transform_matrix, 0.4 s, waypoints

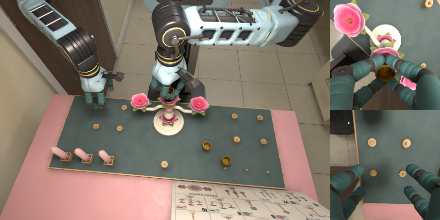R 446 -246 141, 0 0 -100, 100 4 0, 58, tips 19 -37 131, 19 37 131, -19 37 131, -19 -37 131. L 456 -26 220, 0 0 -100, 73 -69 0, 0, tips 19 7 130, 19 -8 130, -19 -7 130, -19 9 129. Base. Camera 783 -6 696, -48 -5 -87, -9 100 -1
right matrix: -0.037 0.999 0.002 0.446 0.999 0.037 0.002 -0.246 0.002 0.002 -1.000 0.141; gripper: 0.058; thumb: 0.019 -0.037 0.131; index: 0.019 0.037 0.131; middle: -0.019 0.037 0.131; ring: -0.019 -0.037 0.131
left matrix: 0.686 0.727 -0.003 0.456 0.727 -0.686 0.003 -0.026 0.000 -0.004 -1.000 0.220; gripper: 0.000; thumb: 0.019 0.007 0.130; index: 0.019 -0.008 0.130; middle: -0.019 -0.007 0.130; ring: -0.019 0.009 0.129
base: 0.000 0.000 0.000

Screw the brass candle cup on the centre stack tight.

right matrix: -0.037 0.999 0.002 0.446 0.999 0.037 0.001 -0.246 0.001 0.002 -1.000 0.141; gripper: 0.059; thumb: 0.019 -0.038 0.131; index: 0.019 0.038 0.131; ring: -0.019 -0.038 0.131
left matrix: 0.642 0.767 0.002 0.456 0.767 -0.642 -0.004 -0.026 -0.002 0.005 -1.000 0.221; gripper: 0.018; thumb: 0.018 0.016 0.131; index: 0.019 -0.017 0.131; middle: -0.019 -0.018 0.131; ring: -0.019 0.018 0.131
